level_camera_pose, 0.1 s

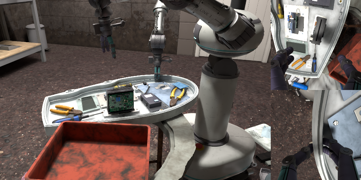R 105 419 1007, 0 100 0, -2 0 -100, 8, tips 0 -6 95, 8 14 97, -8 14 97. L -85 212 717, 10 99 4, 43 -1 -90, 68, tips 0 40 96, 8 -39 97, -8 -39 97. Camera 940, 0 44 90, 100 0 0
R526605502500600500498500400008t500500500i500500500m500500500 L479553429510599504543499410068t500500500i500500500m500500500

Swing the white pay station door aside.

R526605502500600500498500400000t500512493i500484494m500484494 L477553430510599504538500407068
